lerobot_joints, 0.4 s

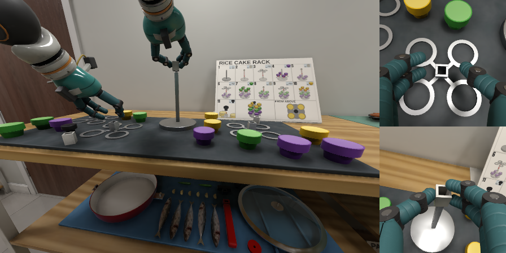R joints 130 38 -92 102 -132 91 5, 621 -11 213, 86 -19 -47, -10 -97 20, 13, tips 0 -17 145, 12 12 146, -12 14 146. L joints 109 77 -94 120 -131 49 -17, 591 186 66, 66 -18 -73, -26 -97 0, 44, tips 0 31 146, 12 -30 147, -12 -30 147. Torso joints 417. Camera 193 -10 143, 95 -10 -30, -11 -99 0
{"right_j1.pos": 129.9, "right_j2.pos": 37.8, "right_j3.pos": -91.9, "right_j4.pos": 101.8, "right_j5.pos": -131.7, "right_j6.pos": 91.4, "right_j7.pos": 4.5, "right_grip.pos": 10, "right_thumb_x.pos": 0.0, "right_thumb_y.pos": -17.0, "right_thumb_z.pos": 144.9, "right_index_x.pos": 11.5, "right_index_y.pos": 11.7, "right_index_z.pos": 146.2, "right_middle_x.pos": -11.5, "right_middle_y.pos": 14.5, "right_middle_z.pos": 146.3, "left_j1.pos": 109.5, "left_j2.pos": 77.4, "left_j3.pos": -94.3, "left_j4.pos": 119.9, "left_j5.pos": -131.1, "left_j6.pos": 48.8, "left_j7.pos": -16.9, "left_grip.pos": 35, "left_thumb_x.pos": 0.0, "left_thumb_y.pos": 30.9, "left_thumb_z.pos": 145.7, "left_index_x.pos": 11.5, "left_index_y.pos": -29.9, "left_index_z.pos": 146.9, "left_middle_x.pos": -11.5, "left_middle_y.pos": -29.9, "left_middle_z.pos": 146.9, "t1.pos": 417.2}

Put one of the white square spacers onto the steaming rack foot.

{"right_j1.pos": 126.9, "right_j2.pos": 36.2, "right_j3.pos": -93.8, "right_j4.pos": 102.3, "right_j5.pos": -135.0, "right_j6.pos": 91.3, "right_j7.pos": 7.7, "right_grip.pos": 0, "right_thumb_x.pos": 0.0, "right_thumb_y.pos": -12.7, "right_thumb_z.pos": 143.7, "right_index_x.pos": 11.5, "right_index_y.pos": 10.6, "right_index_z.pos": 146.0, "right_middle_x.pos": -11.5, "right_middle_y.pos": 8.4, "right_middle_z.pos": 144.3, "left_j1.pos": 109.5, "left_j2.pos": 77.4, "left_j3.pos": -94.3, "left_j4.pos": 119.9, "left_j5.pos": -131.1, "left_j6.pos": 48.8, "left_j7.pos": -16.9, "left_grip.pos": 35, "left_thumb_x.pos": 0.0, "left_thumb_y.pos": 31.2, "left_thumb_z.pos": 145.7, "left_index_x.pos": 11.5, "left_index_y.pos": -30.2, "left_index_z.pos": 147.0, "left_middle_x.pos": -11.5, "left_middle_y.pos": -30.2, "left_middle_z.pos": 147.0, "t1.pos": 417.2}
